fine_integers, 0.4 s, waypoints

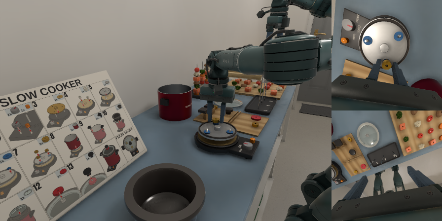R 415 -73 286, 0 0 -100, 0 -100 0, 110. L 436 343 73, 0 1 -100, 95 33 0, 31. Base. Camera 73 949 399, 66 -64 -38, -71 -70 -4
41513,-7314,28625,-31413,-3,0,11000,43644,34253,7262,-18193,-25499,-136,3147,0,0,0

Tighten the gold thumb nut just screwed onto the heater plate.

41510,-7309,28614,-31414,-2,4,11000,43650,34246,7264,-18176,-25511,-136,1947,-20,9,0
